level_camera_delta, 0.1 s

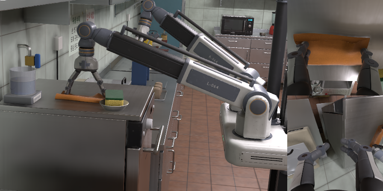R -21 349 2050, -21 92 -32, -17 -36 -92, 28, tips 0 -23 146, 12 22 147, -12 22 147. L -208 438 1690, -1 100 0, 99 1 -16, 126, tips 0 77 145, 12 -74 147, -12 -74 147. Camera 1632, 1 25 97, 100 -4 0

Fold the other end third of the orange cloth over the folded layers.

R500500500500500500501t500499500i500500500m500500500 L500495501t500499500i500500500m500500500
